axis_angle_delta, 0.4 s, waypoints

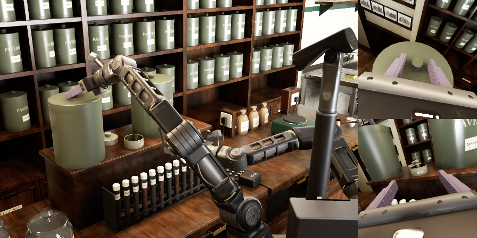R 389 426 304, 46 89 0, 89 -46 0, 102. L 350 792 524, 39 79 -47, 90 -44 1, 55. Camera -1006 340 907, 94 5 -33, 5 -100 0

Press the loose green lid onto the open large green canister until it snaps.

right position: 0.0 0.0 0.0
left position: -4.4 -9.1 1.3; rotation: -0.99 -0.12 -0.08 0.5
